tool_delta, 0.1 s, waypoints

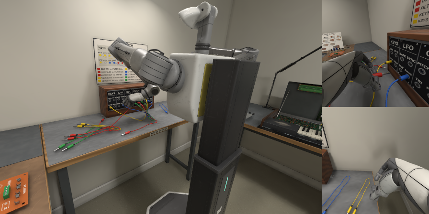R 251 117 1341, -25 97 -6, -22 0 98, 5, tips 17 35 122, 18 67 124, 7 46 80, -11 43 71. L -225 344 1000, -47 84 29, 76 21 62, 0, tips 18 -40 122, 19 -63 124, 7 -48 68, -11 -46 60. Base. Camera 451, 2 32 95, 100 -6 0

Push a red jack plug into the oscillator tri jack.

R501500500500500500501t500500500i500500500m500500500r500501499 L525555526503499499500t504473486i505528481m500500500r500500500 B500500500
